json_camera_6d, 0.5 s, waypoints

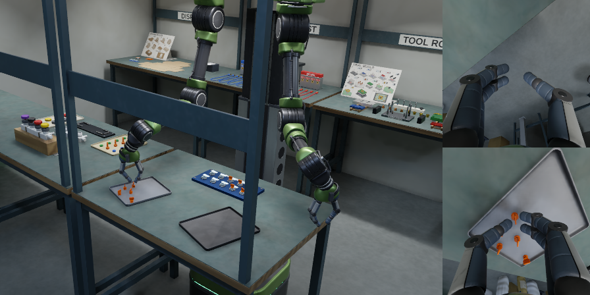R -396 141 1927, 7 93 37, 100 -6 -2, 12, tips 0 -15 145, 12 14 147, -12 14 147. L 371 268 1570, -4 93 37, 98 -3 20, 24, tips 0 21 145, 12 -20 147, -12 -20 146. Base. Camera 1727, 4 -93 -37
{"right": {"position": [-0.396, 0.141, 1.927], "rotation": [-0.005, -0.371, 0.928, 0.998, -0.062, -0.020], "gripper": 0.012, "thumb": [0.000, -0.015, 0.145], "index": [0.012, 0.014, 0.147], "middle": [-0.012, 0.014, 0.147]}, "left": {"position": [0.371, 0.268, 1.570], "rotation": [-0.197, -0.369, 0.908, 0.979, -0.034, 0.199], "gripper": 0.024, "thumb": [0.000, 0.021, 0.145], "index": [0.012, -0.020, 0.147], "middle": [-0.012, -0.020, 0.146]}, "base": [0.000, 0.000, 0.000]}

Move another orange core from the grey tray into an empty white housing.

{"right": {"position": [-0.397, 0.151, 1.932], "rotation": [-0.015, -0.371, 0.928, 0.998, -0.065, -0.010], "gripper": 0.011, "thumb": [0.000, -0.013, 0.145], "index": [0.012, 0.011, 0.147], "middle": [-0.012, 0.011, 0.147]}, "left": {"position": [0.371, 0.268, 1.570], "rotation": [-0.197, -0.369, 0.908, 0.979, -0.034, 0.199], "gripper": 0.024, "thumb": [0.000, 0.020, 0.145], "index": [0.012, -0.021, 0.147], "middle": [-0.012, -0.019, 0.146]}, "base": [0.000, 0.000, 0.000]}
